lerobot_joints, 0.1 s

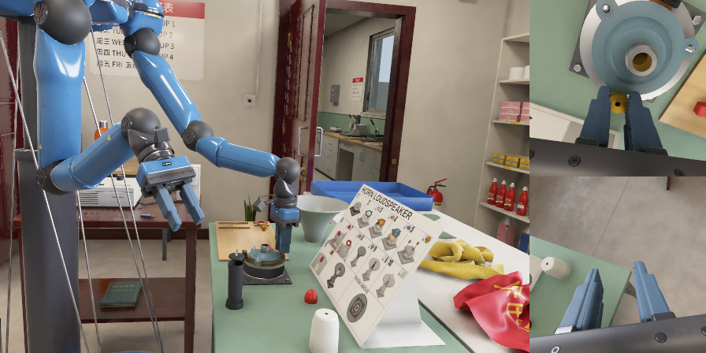R joints 25 -12 135 -10 -78 -160, 431 -421 275, 57 -45 -69, -69 -71 -11, 35. L joints -23 35 49 0 -84 51, 589 2 83, 1 0 -100, -47 89 0, 20. Torso joints 747. Base. Camera 641 -1115 493, -10 98 -18, 99 11 5
{"right_j1.pos": 25.2, "right_j2.pos": -11.9, "right_j3.pos": 134.9, "right_j4.pos": -9.5, "right_j5.pos": -77.7, "right_j6.pos": -160.3, "right_grip.pos": 38, "left_j1.pos": -22.8, "left_j2.pos": 34.9, "left_j3.pos": 49.4, "left_j4.pos": -0.1, "left_j5.pos": -84.0, "left_j6.pos": 50.6, "left_grip.pos": 21, "t1.pos": 747.4, "forward.pos": 0.0, "left.pos": 0.0, "turn_left.pos": 0.0}

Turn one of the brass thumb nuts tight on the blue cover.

{"right_j1.pos": 25.3, "right_j2.pos": -11.9, "right_j3.pos": 134.9, "right_j4.pos": -9.4, "right_j5.pos": -77.7, "right_j6.pos": -160.3, "right_grip.pos": 38, "left_j1.pos": -22.9, "left_j2.pos": 34.8, "left_j3.pos": 49.7, "left_j4.pos": 0.0, "left_j5.pos": -84.2, "left_j6.pos": 23.1, "left_grip.pos": 10, "t1.pos": 747.5, "forward.pos": 0.0, "left.pos": 0.0, "turn_left.pos": 0.0}
